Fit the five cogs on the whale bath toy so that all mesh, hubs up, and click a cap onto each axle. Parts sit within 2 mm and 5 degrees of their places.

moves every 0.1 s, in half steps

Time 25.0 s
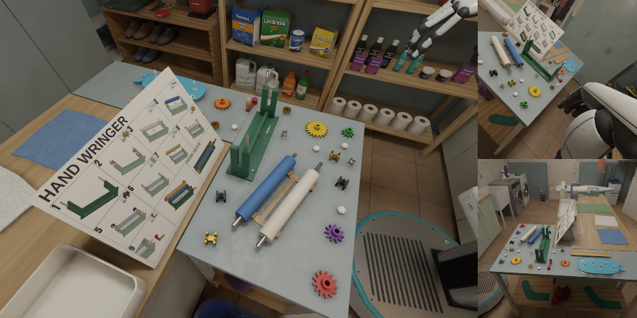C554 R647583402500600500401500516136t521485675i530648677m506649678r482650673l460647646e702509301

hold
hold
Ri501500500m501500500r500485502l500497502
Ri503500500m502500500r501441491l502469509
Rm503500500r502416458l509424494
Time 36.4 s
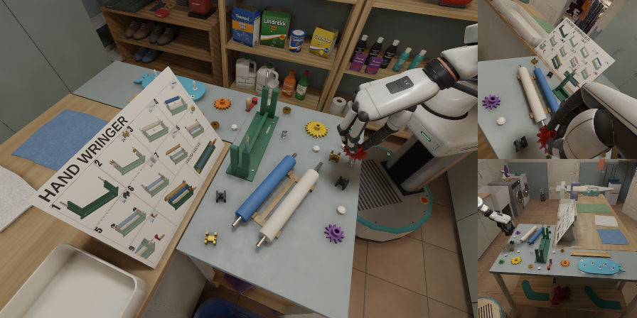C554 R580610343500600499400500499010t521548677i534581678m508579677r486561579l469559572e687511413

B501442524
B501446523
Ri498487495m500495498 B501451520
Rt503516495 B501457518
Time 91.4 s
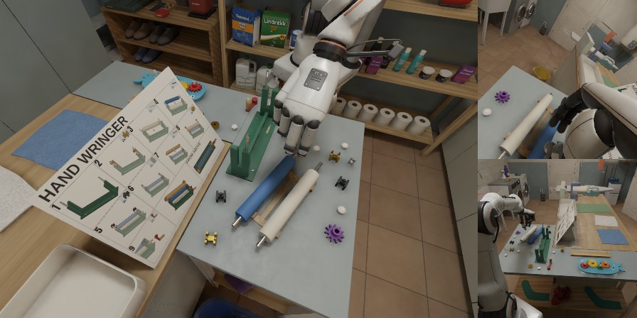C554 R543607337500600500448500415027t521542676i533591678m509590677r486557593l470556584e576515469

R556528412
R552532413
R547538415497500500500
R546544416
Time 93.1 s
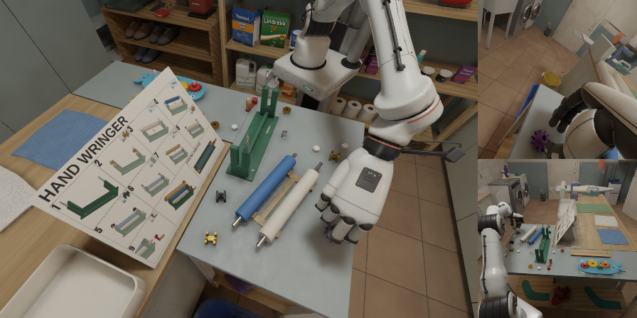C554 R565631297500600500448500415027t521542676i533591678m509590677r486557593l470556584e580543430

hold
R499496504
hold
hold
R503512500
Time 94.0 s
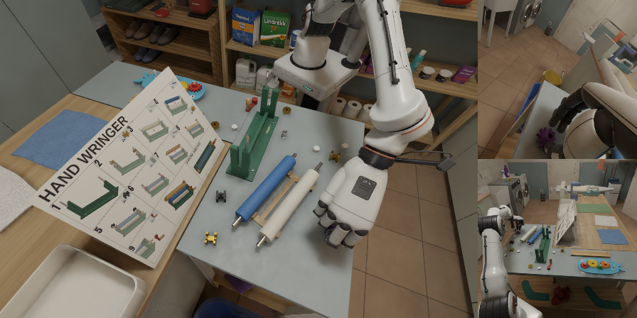C554 R566638296500600500448500415027t521542676i533591678m509590677r486557593l470556584e581546428

R500520503
hold
hold
hold
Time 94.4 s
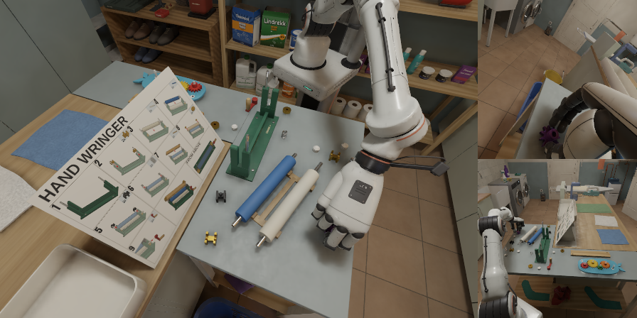C554 R566641296500600500448500415027t521542676i533591678m509590677r486557593l470556584e581547427

hold
R500498503t500502501i500497500m500498501
Rt500504501i500495500m500496501
Rt500505500i500495500m500495500
Rt500506500i500494500m500494500
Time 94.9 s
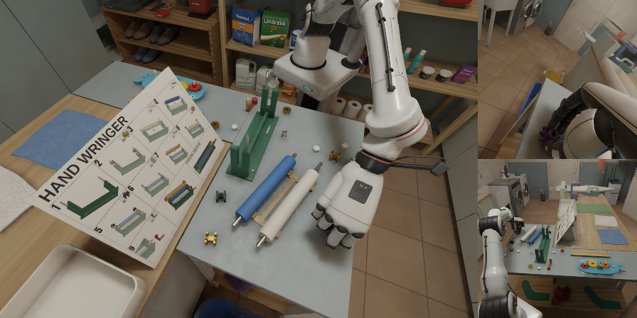C554 R566641296500600500448500415019t521546677i533586678m509586678r486557593l470556584e581547427

Rt500506500i500494500m500494500
Rt500505500i500494500m500495500
Rt500500499i500500499m500498499
Rt501508497i499496498m500497498r499501499l500500499
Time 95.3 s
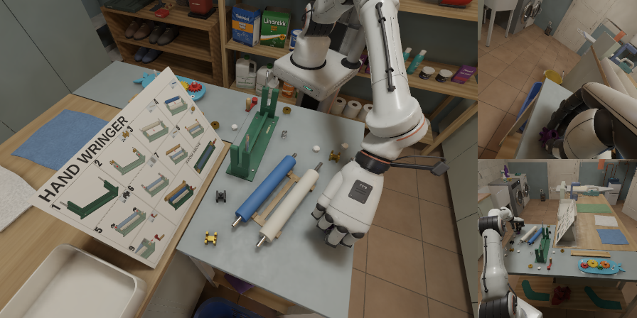C554 R566641296500600500448500415014t521547677i534583678m509582678r486557593l470556584e581547427

Rt502515495i499493497m499494497r499500496l500500496
Rt502520494i498490497m499492497l501501496
R500494503r500500496l501501496
R500480506m500493497r500501496l501501496
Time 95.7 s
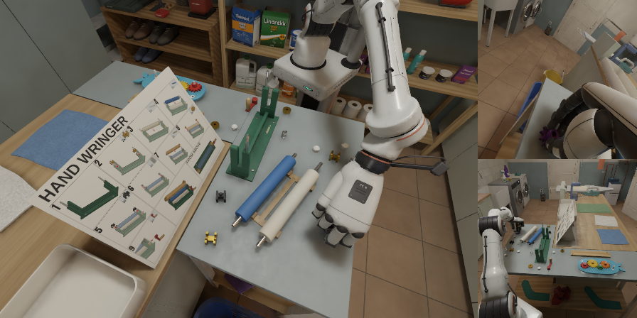C554 R566641297500600500448500415011t522550676i534583678m508581678r486557589l470557580e581547427

R497462511r500501496
R490446521r500501496l500501497
R483438534r500501496l500501497
R474430553
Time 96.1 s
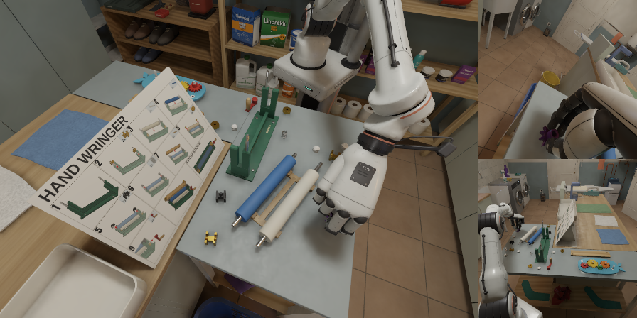C554 R563629302500600499448499415011t522550676i534583678m509581678r486558584l469558576e580540432

R465426570t501517495r500501496l500501497
R457432578
R455442582
R451450587503502500500i498490497r499502499l500501499
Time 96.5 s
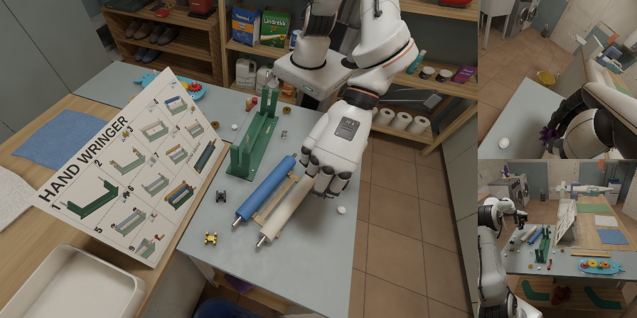C554 R554616319500600499448499415011t521550676i534583678m509581678r486559581l469559573e577526448

R450454585
R445460587
R444464588r500502499
R441468588
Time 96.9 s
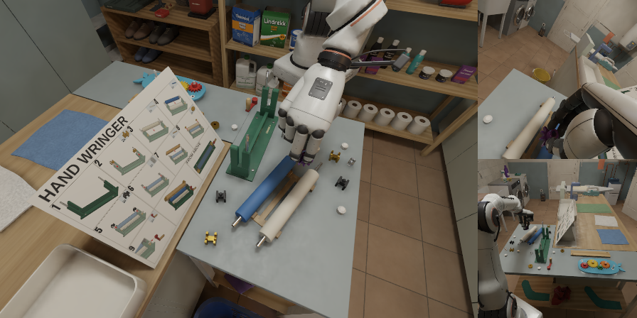C554 R542607337500600499447499415011t521550676i534583678m509581678r486561580l468560573e576517465

R438472588
R434476587
R431480587
R430486583503502500500
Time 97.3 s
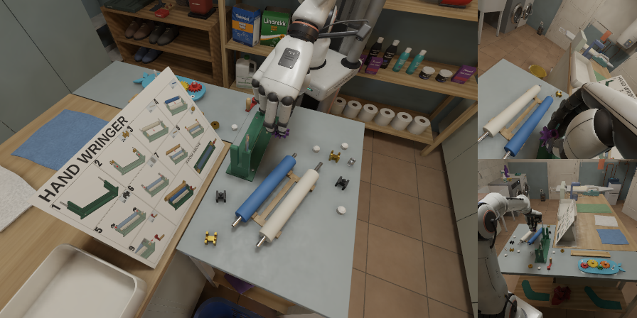C554 R528603355500600499447499415011t521550676i534583678m509581678r486561579l468560572e575512479

R426490581
R424492580
R424494580
R421498580
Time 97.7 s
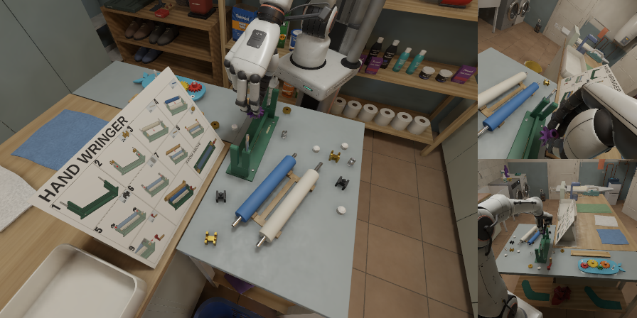C554 R511602372500600499447499415011t521550676i534583678m509581678r486561579l468560572e576510488

R421498577
R420498576501502501500
R420498576
R421498574
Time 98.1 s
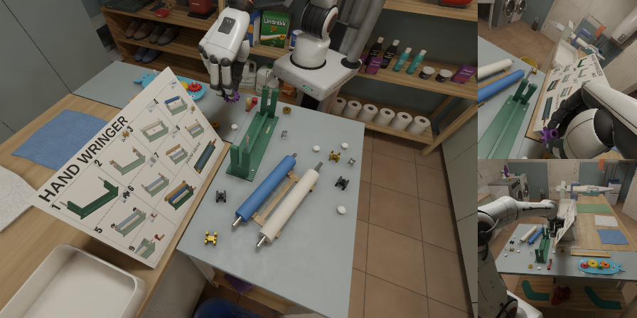C554 R494602388500600499446499416011t521550676i534583678m509581678r486561579l468560572e576510492

R421496574
R420494576501502501500
R421496577
R421498574
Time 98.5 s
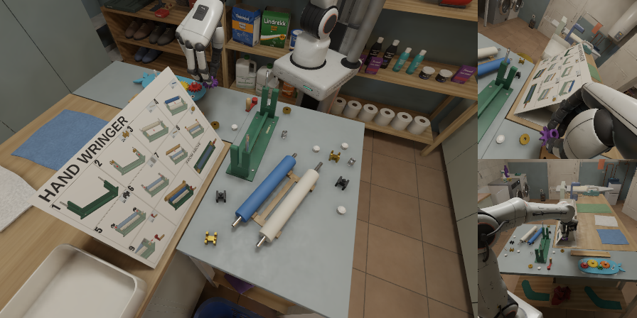C554 R476601405500600499445499416011t521550676i534583678m509581678r486561579l468560572e573510493

R421498574501502501500
R421502574
R423504573
R423510575
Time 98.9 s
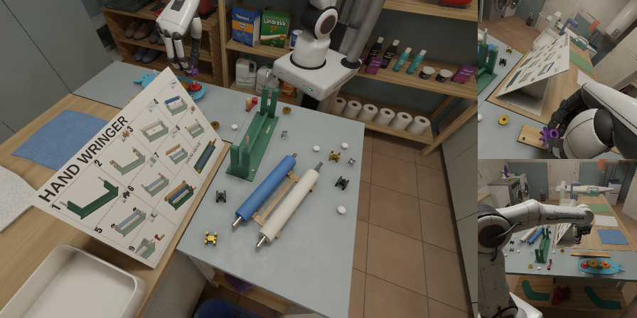C554 R459602420500600499445499416011t521550676i534583678m509581678r486561579l468560572e566511492

R424514574
R426518573
R426522573501502501500
R426526573
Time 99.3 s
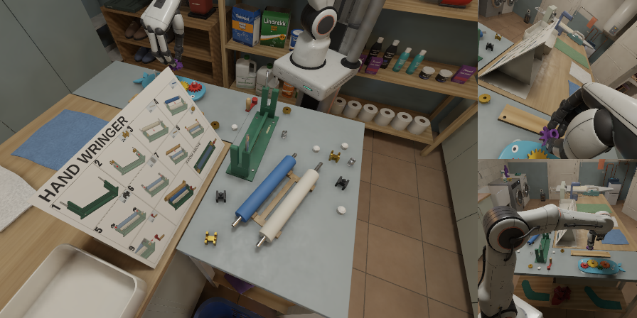C554 R442606436500600499445500417011t521550676i534583678m509581678r486561579l468560572e554514492

R426528573
R427532571
R428534570
R430538568
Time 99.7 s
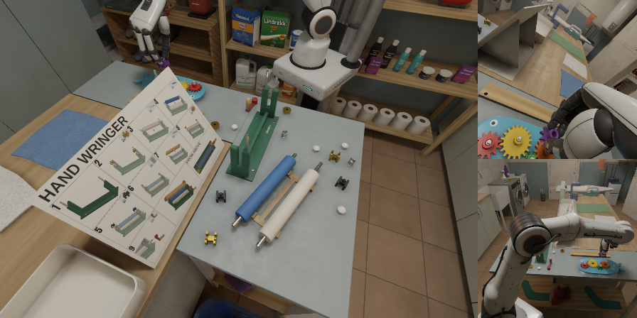C554 R426614452500600499444500417011t521550676i534583678m509581678r486561579l468560572e540520494

R431540567
R441538560
R451534550
R466528534
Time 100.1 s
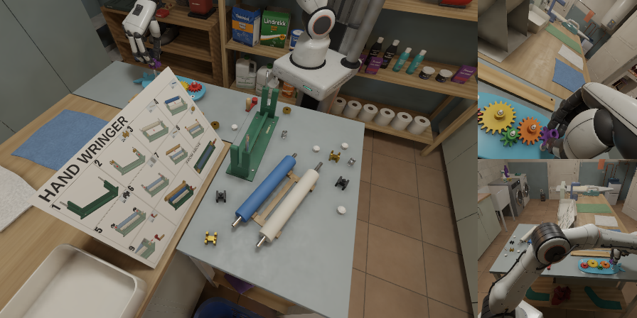C554 R413622464501600499444500417011t521550676i534583678m509581678r486561579l468560572e527528498

R480522523t500517495
R493510510
hold
hold
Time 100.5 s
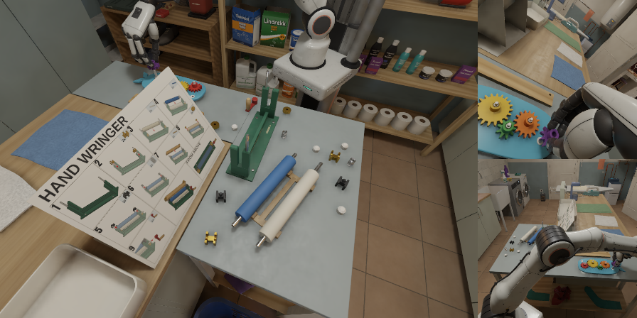C554 R411625466500600499444499417011t521550677i534582678m509581678r486561579l468560572e524531499

hold
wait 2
R504498499
R506496497
hold
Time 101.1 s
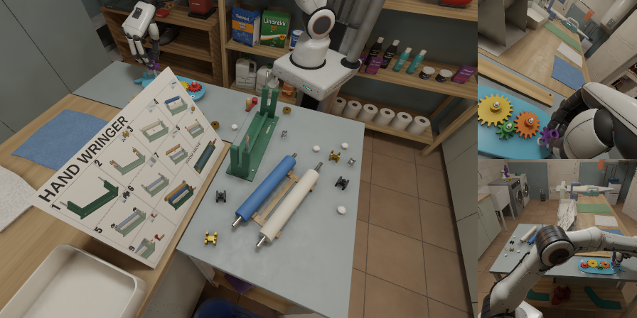C554 R411625465500600499444499417011t521550677i534582678m509581678r486561579l468560572e525531499

hold
hold
R501500499
R500500497501498499500
R499502496
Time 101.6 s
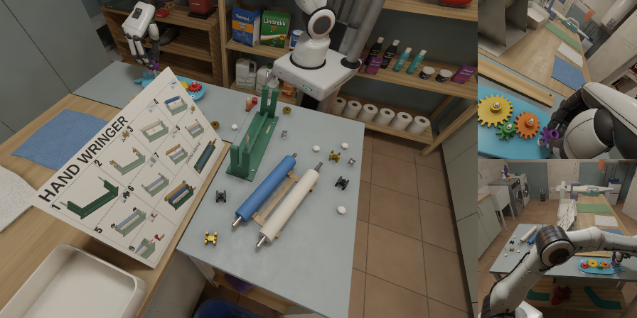C554 R411625465500600500445500417011t521550677i534582678m509581678r486561579l468560572e524531499

R500506497500496497500
R503508500
R501508501500496500500
R503506500500498500500
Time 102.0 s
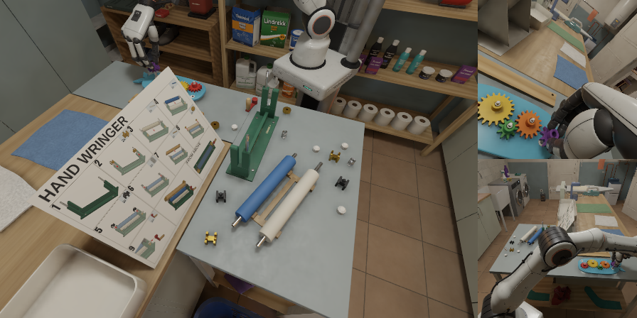C554 R411627465502600500447501415011t521550677i534582678m509581678r486561579l468560572e522533498

R503508500
R503508500
R503508500
R503508500
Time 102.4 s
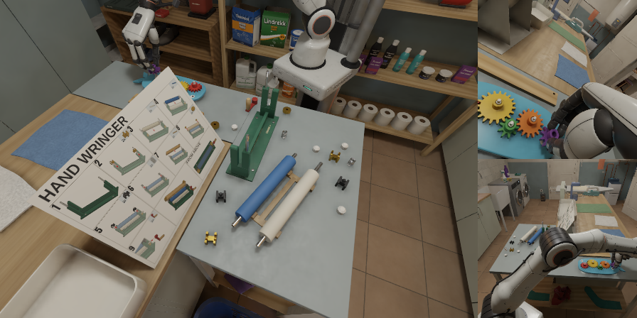C554 R411629464502600500447501415011t521550677i534582678m509581678r486561579l468560572e521533498

R501508501
R501508501
R503508500
R504506501
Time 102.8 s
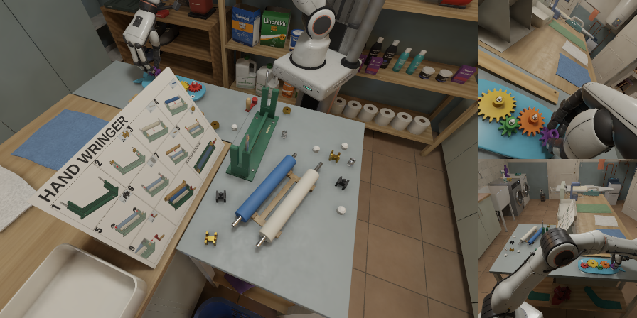C554 R411632465502600500447501415011t521550677i534582678m509581678r486561579l468560572e521534498

R503506500t502517495i498489496
R503508500
R503508500
R503508500
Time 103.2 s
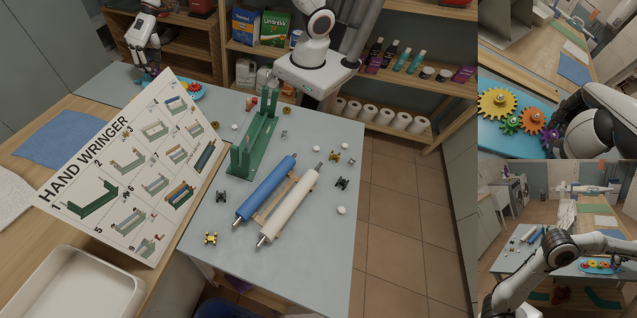C554 R411634464502600500447501415011t521550677i534582678m509581678r486561579l468560572e520535498

R503508500
R503508500
R501506501
R503504500
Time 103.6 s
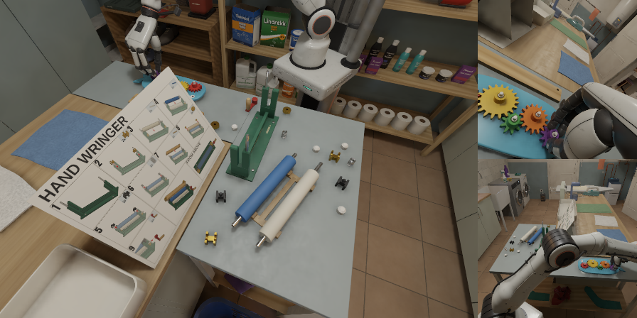C554 R411636464502600500447501415011t521550677i534582678m509581678r486561579l468560572e520535498

hold
R503500500
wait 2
Rt501509497i499495498m500497498
R503498500t500499500i500499500m500499500
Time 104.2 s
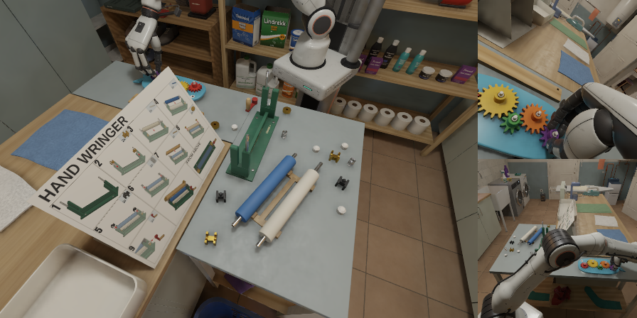C554 R411636464502600500447501415011t521549677i534582678m509581678r486561579l468560572e520535498

Ri500501500m500501500
Rt500499500i500502500m500502500
Rt500499500i500503500m500503500
Rt500498500i500503500m500503500
Rt500493500i500508500m500508500r500497504l501497503
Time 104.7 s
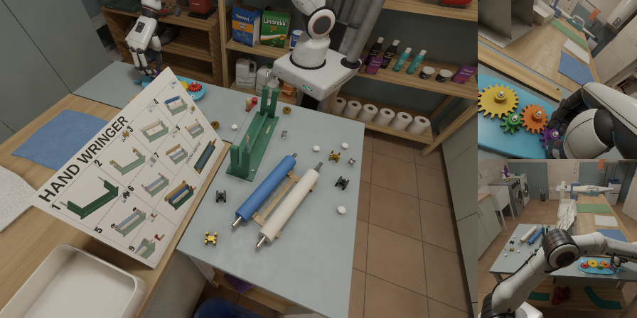C554 R411636464502600500447501415017t521546677i534585678m509585678r486561579l468560572e520535498

Rt501494500i499508500m500506500r500496505l500498504
Rt501497500i499507500r500497510l501497508
Ri499503500l501499504
R503496500i500499500r500499505l501500502
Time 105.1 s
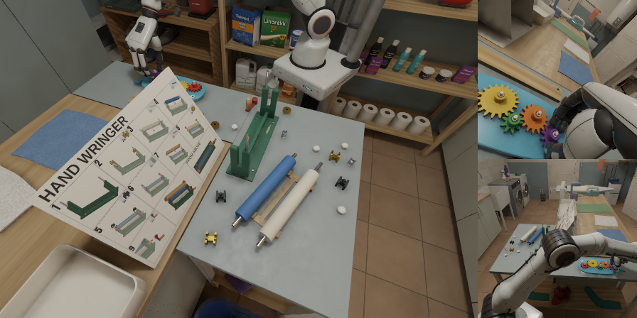C554 R411636464502600500447501415029t521541677i533593678m509590678r486557589l469556580e520535498

R506484500500498500500t500501500r500500503l501500502
R510468496i501498500r500500503
R523452486500494500500r500500503
R539446474500490500500i500499500r500500502l500500503
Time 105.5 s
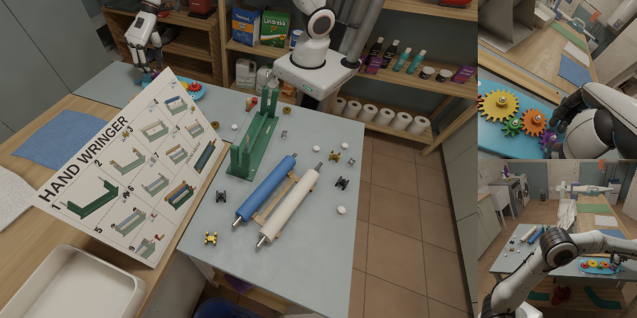C554 R413631463502600500449501414027t521542677i534591678m509590678r486557592l470556582e522533498

R558444461500484500500
R572448450500480500500r500500501
R579454443501478499500l501499501
R582460440500476497500
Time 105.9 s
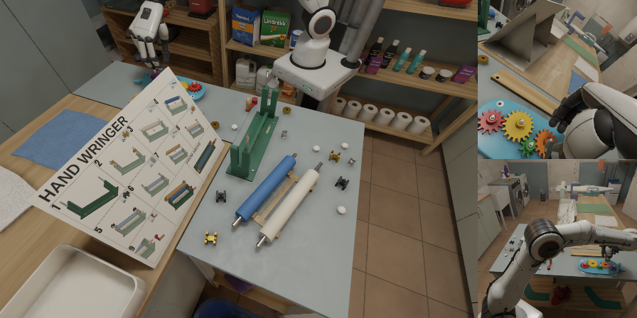C554 R427620453501600501461501408027t521542677i534591678m509590678r486557594l469556584e533525495

R583466439499476499500
R583470436499476499500
R584476434500476497500
R583482433500476497500
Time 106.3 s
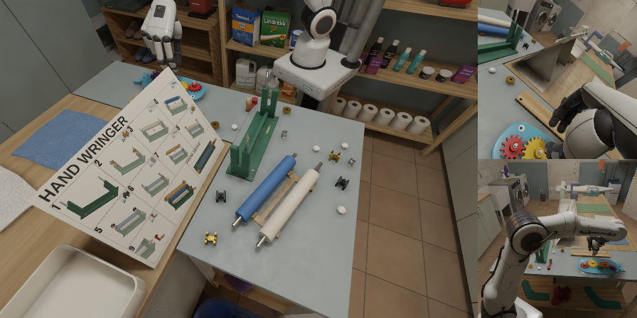C554 R444614439500600501478501402027t521542677i534591678m509590678r486557594l470555584e543519492

R583484433499476496500
R584486432497476497500
R586490433499476499500
R586492433500476497500
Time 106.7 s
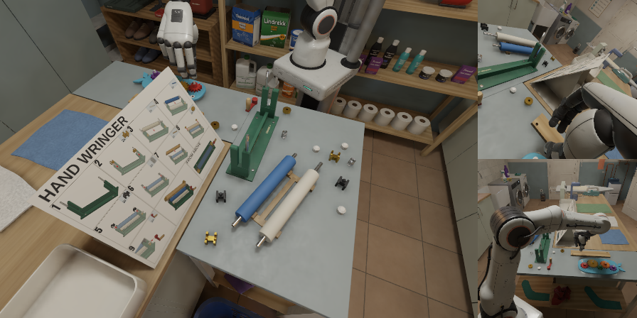C554 R462611424500600501496501400027t521542677i534590678m509590678r486557594l470555584e552515489

R584492434500476497500
R586494436499476499500
R589494439499478499500
R592496441497478497500
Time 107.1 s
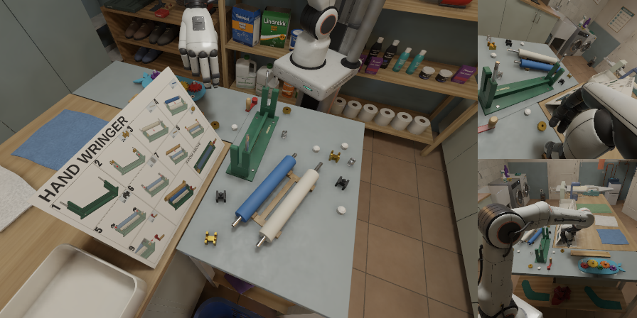C554 R481610410500600501514501401027t521542677i534590678m509590678r486557594l470555584e558513487

R593494443497476497500
R590494446499478499500
R593494448499478499500
R596494451499478499500
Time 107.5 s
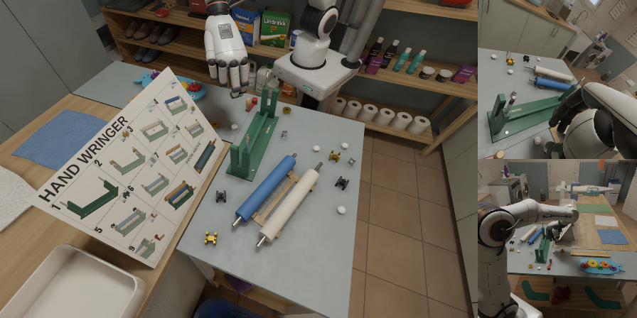C554 R501609398500600501530501405027t521542677i534590678m509590678r486557594l470555584e564512486

R597494453499478499500
R597496455499478499500
R597498458497478497500
R600500461497478497500
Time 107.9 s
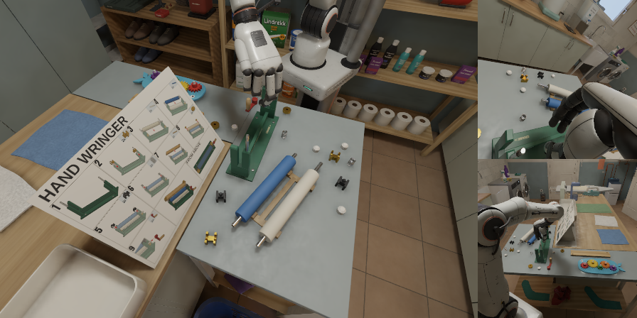C554 R522608388500600501546501411027t521542677i534590678m509590678r486557594l470555584e569511486

R597502464499478499500
R600506464500478497500
R603510467499478496500
R602514471497478497500
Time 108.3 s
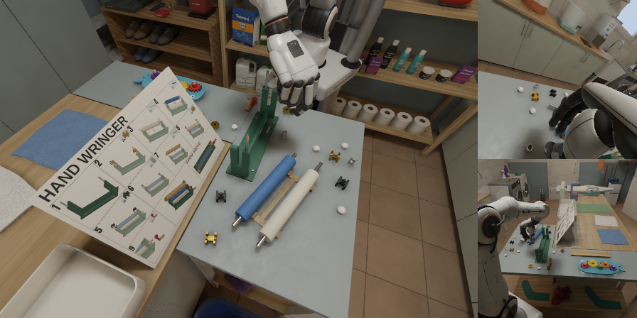C554 R544610380500600501560501420027t521542677i534590678m509590678r486557594l470555584e573511485

R600518472497478497500
R599524474499480499500
R599530477499480499500
R597534481497480497500
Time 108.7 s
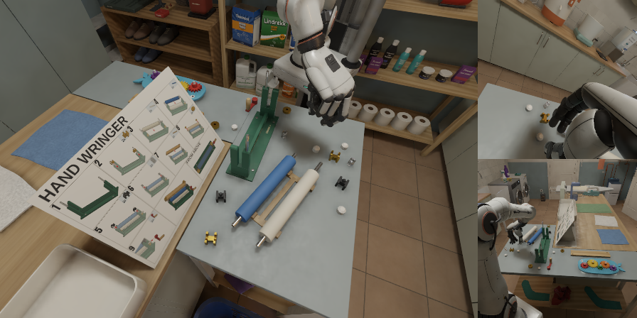C554 R566615374499600501572502431027t521542677i534590678m509590678r486557594l470555584e575511481

R596542482497480497500
R592546484499480499500
R578550487499484499500
R564550492497488497500
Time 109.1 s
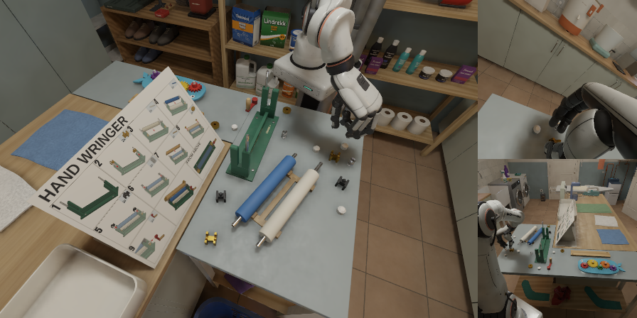C554 R585625370499600501582502442027t521542677i534590678m509590678r486557594l470555584e577513474

R540544497499492496500
R521536498
R508522500
hold
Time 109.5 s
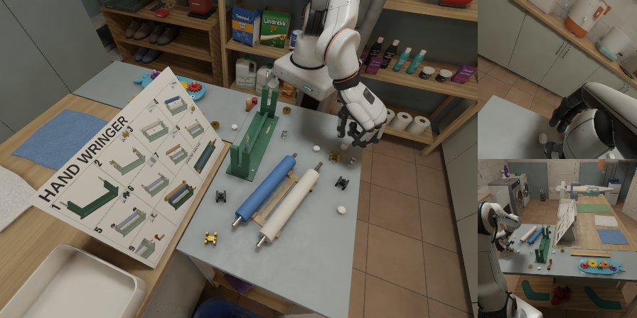C554 R591633370500600501584501445027t521542677i534590678m509590678r486557594l470555584e577515469

R500498503497500500500
hold
hold
R500510503
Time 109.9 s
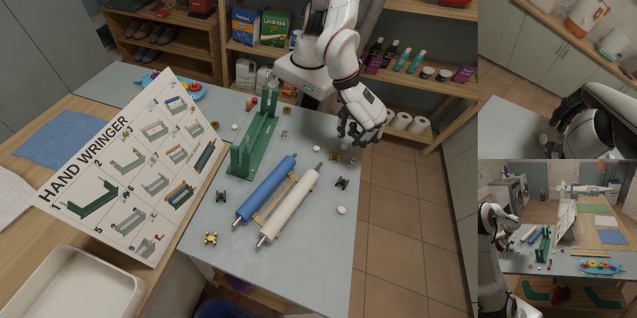C554 R591633370500600500584500445027t521542677i534590678m509590678r486557594l470555584e577514470

R503526506
R503536506
R501536504499498499500
R499532504
